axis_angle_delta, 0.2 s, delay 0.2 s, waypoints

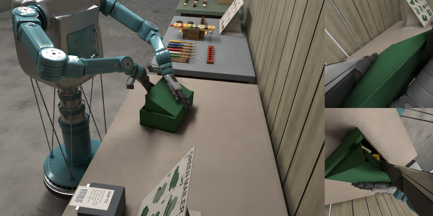R 580 -14 163, 89 40 -23, -44 59 -68, 29, tips 55 104 74, 28 144 96, 3 153 102. L 588 29 53, -8 -32 -95, -98 19 1, 28, tips 54 -104 75, 27 -142 99, 4 -153 102. Base. Camera 1067 -1066 777, -36 77 -53, 90 44 3

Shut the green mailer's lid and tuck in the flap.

right position: -1.2 -0.1 -0.6; rotation: 0.64 -0.44 -0.64 0.7; gripper: 2.8; thumb: 0.1 -0.1 0.1; index: -0.1 -0.1 0.1; middle: -0.2 -0.3 0.3
left position: 0.3 0.4 -1.7; rotation: 0.31 -0.95 -0.11 12.9; gripper: 2.7; thumb: 0.1 0.0 0.0; index: 0.0 0.2 0.2; middle: 0.1 0.0 0.0
base: 0.0 0.0 0.0
